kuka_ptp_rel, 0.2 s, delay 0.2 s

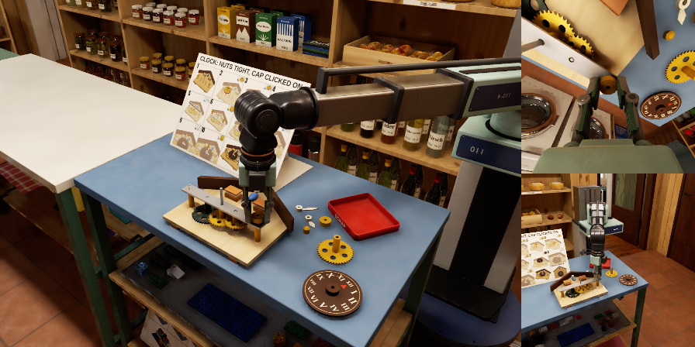R joints 27 95 168 168 0 -95 117, 759 -358 91, 0 0 -100, -60 80 0, 26. Torso joints 584. Base. Camera 1303 66 621, -67 -52 -53, -61 79 0

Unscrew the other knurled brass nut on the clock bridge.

PTP_REL {A1 0.00, A2 0.00, A3 0.1, A4 0.1, A5 -0.01, A6 -0.04, A7 -26.03}
GRIP(18.6)
